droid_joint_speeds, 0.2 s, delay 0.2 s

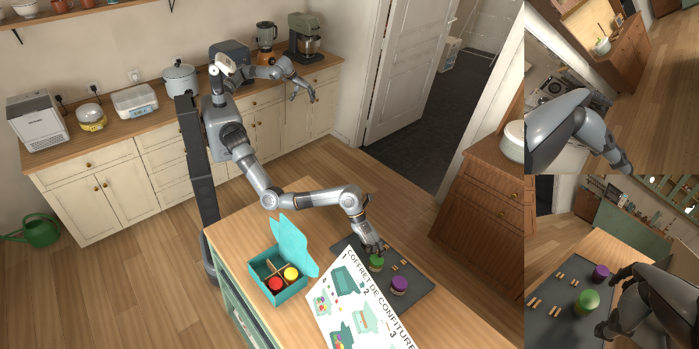R joints 16 49 32 74 8 -83 47, 448 -772 138, 12 -1 -99, 16 -99 3, 48, tips 17 3 123, 28 90 125, 6 43 74, -13 40 66. L joints 60 73 -35 131 74 -83 50, 524 133 293, -1 1 -100, -94 34 1, 96, tips 17 13 121, 29 -106 124, 6 -107 125, -18 -107 121. Torso joints 664. Base. Camera -93 -1354 1162, 17 73 -66, 96 -28 -5

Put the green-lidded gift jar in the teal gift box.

[0.07, 0.03, -0.05, -0.13, 0.01, 0.07, 0.00, 0.50, 0.000, 0.000, 0.000, 0.000, 0.000, 0.000, 0.000, 0.000, 0.000, 0.000, 0.000, 0.000, 0.00, 0.00, 0.00, 0.01, 0.00, 0.00, 0.00, 0.00, 0.000, 0.000, 0.000, 0.000, 0.000, 0.000, 0.000, 0.000, 0.000, 0.000, 0.000, 0.000, 0.000, 0.000, 0.000, 0.00]
